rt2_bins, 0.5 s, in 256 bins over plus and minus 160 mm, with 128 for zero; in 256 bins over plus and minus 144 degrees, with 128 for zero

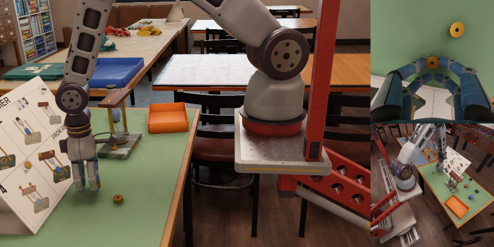R 743 142 816, -1 0 -100, -28 96 0, 23, tips 19 -19 146, 18 19 146, -18 11 145, -18 -10 144. Base. Camera 369 939 1337, 12 -91 -39, -99 -12 -3

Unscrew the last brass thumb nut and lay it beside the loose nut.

0 128 129 113 128 128 128 206 128 124 129 128 133 129 128 129 128 128 128 128 128 128 128
